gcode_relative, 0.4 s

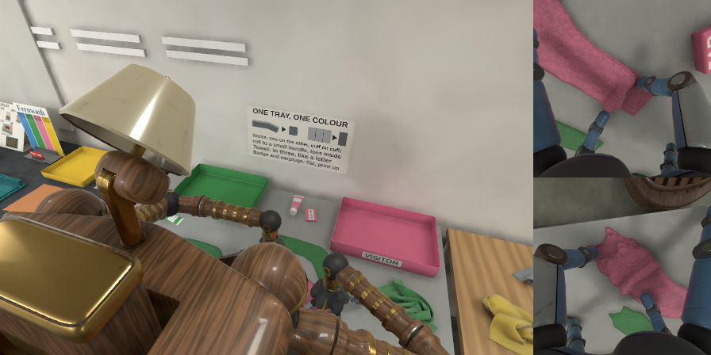R 406 -351 821, 0 0 -100, 79 62 0, 111, tips 0 -65 179, 146 0 157, 0 65 179, -144 0 159. L 521 -93 824, 0 0 -100, -98 19 0, 77, tips 0 48 179, 146 0 157, 0 -48 179, -146 0 158. Base. Camera -244 -368 1908, 75 28 -60, 35 -94 -1

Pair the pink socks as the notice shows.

T1 G91 G1 X0.0 Y0.0 Z0.0 A0.0 B0.0 C0.0 S112.4
T2 G91 G1 X0.0 Y0.0 Z0.0 A0.0 B0.0 C0.0 S66.4
T2 M100 (thumb) 0.0 -5.2 -0.1
T2 M100 (middle) 0.0 5.4 -0.1
